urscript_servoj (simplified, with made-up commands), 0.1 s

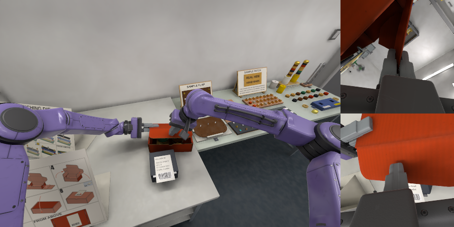R joints 96 40 91 107 -62 -79 93, 500 -24 190, 18 42 -89, -1 -91 -42, 0. L joints 116 21 19 86 86 -68 2, 577 54 134, 16 -96 -21, 61 -7 79, 8. Torso joints 729. Base. Head -2 42. Camera 132 -3 632, 74 -3 -67, -4 -100 0
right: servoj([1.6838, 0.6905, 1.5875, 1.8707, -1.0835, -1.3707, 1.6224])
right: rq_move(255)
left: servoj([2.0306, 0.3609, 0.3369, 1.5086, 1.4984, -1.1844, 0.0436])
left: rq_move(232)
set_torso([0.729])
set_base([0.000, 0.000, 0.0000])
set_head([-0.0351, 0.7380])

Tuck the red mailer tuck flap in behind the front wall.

right: servoj([1.6327, 0.6966, 1.5618, 1.8841, -1.1557, -1.3222, 1.6088])
left: servoj([2.0361, 0.3637, 0.3378, 1.5072, 1.4964, -1.1921, 0.0647])
left: rq_move(255)
set_torso([0.727])
set_base([0.000, 0.000, -0.0001])
